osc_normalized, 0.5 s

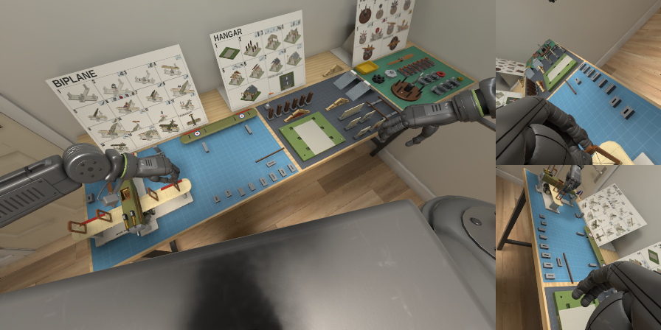R 301 -449 1045, 0 0 -100, 50 87 0, 50, tips 13 8 104, 20 70 105, 5 70 105, -8 34 55, -18 33 50. L 370 162 932, 2 -5 -100, -21 98 -6, 0, tips 12 -35 104, 20 -45 105, 5 -45 105, -9 -36 47, -19 -35 43. Base. Head -12 62. Camera 115 -15 1423, 46 -10 -88, -22 -98 0

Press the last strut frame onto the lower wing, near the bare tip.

[0.000, 0.000, 0.000, 0.000, 0.000, 0.000, -0.25, 0.000, 0.000, 0.000, 0.000, 0.000, 0.000, 0.000, 0.000, 0.000, 0.000, 0.000, 0.000, 0.000, 0.000, 0.000, 0.001, -0.002, -0.040, 0.000, 0.000, 0.000, 1.00, 0.000, 0.000, 0.000, 0.000, 0.000, 0.000, 0.000, 0.000, 0.000, 0.000, 0.000, 0.000, 0.000, 0.000, 0.000, 0.000, 0.000, 0.000, 0.000, 0.000]
